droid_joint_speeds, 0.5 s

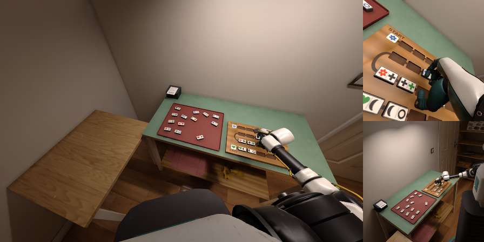R joints -13 54 84 31 -44 43, 376 -597 62, 0 3 -100, 83 -56 -2, 20, tips 17 22 107, 17 72 107, 6 43 73, -10 40 64, -21 39 59. Torso joints 443. Base. Camera 66 -24 744, 65 -14 -75, -21 -98 0

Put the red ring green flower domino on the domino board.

[0.55, -0.79, -0.05, -0.89, -0.55, 0.12, 0.79, 0.000, 0.000, 0.000, 0.000, 0.000, 0.000, 0.000, 0.000, 0.002, 0.000, 0.000, 0.002, -0.001, -0.001, 0.002, 0.000, 0.000, 0.000, 0.000]
